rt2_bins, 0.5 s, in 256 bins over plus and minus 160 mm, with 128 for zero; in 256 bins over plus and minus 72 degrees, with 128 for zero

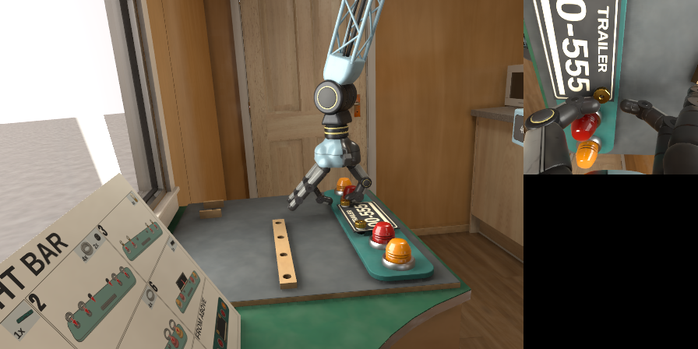R 582 -80 42, 0 0 -100, 97 23 1, 30, tips 0 -29 158, 30 124 157, 0 25 160, -30 123 159. Base. Camera 549 848 381, 24 -94 -26, -97 -22 -9

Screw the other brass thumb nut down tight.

0 116 141 128 128 128 128 208 128 129 128 128 128 128 128 128 128 128 128 128 128 128 128
